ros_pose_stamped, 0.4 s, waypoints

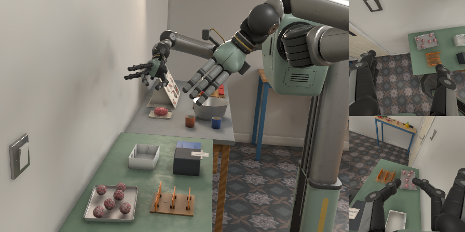R 552 -73 375, 6 91 -42, 94 10 34, 24, tips 0 -22 145, 23 103 129, 0 20 146, -23 103 129. L 380 440 494, 60 -5 -80, -22 -97 -10, 126, tips 0 76 145, 23 -74 147, 0 -74 147, -23 -74 147. Base. Camera 413 1480 754, 3 -95 -31, -100 -5 5
right_pose: {position: {x: 0.5516, y: -0.0729, z: 0.3751}, orientation: {x: -0.492, y: -0.682, z: -0.457, w: 0.289}}
right_gripper: {position: 0.0238}
right_thumb: {thumb_x: 0.0000, thumb_y: -0.0218, thumb_z: 0.1451}
right_index: {index_x: 0.0230, index_y: 0.1027, index_z: 0.1291}
right_middle: {middle_x: 0.0000, middle_y: 0.0197, middle_z: 0.1465}
right_ring: {ring_x: -0.0230, ring_y: 0.1027, ring_z: 0.1291}
left_pose: {position: {x: 0.3797, y: 0.4402, z: 0.4943}, orientation: {x: -0.941, y: 0.121, z: -0.317, w: 0.014}}
left_gripper: {position: 0.1261}
left_thumb: {thumb_x: 0.0000, thumb_y: 0.0758, thumb_z: 0.1449}
left_index: {index_x: 0.0230, index_y: -0.0741, index_z: 0.1465}
left_middle: {middle_x: 0.0000, middle_y: -0.0741, middle_z: 0.1465}
left_ring: {ring_x: -0.0230, ring_y: -0.0741, ring_z: 0.1465}
base: {forward: 0.0000, left: 0.0000, turn_left: 0.000}

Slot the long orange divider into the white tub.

right_pose: {position: {x: 0.5509, y: -0.0751, z: 0.3754}, orientation: {x: -0.492, y: -0.682, z: -0.458, w: 0.289}}
right_gripper: {position: 0.0240}
right_thumb: {thumb_x: 0.0000, thumb_y: -0.0226, thumb_z: 0.1450}
right_index: {index_x: 0.0230, index_y: 0.1025, index_z: 0.1290}
right_middle: {middle_x: 0.0000, middle_y: 0.0201, middle_z: 0.1466}
right_ring: {ring_x: -0.0230, ring_y: 0.1025, ring_z: 0.1290}
left_pose: {position: {x: 0.3789, y: 0.4380, z: 0.4953}, orientation: {x: -0.941, y: 0.122, z: -0.317, w: 0.016}}
base: {forward: 0.0171, left: 0.0675, turn_left: 0.059}
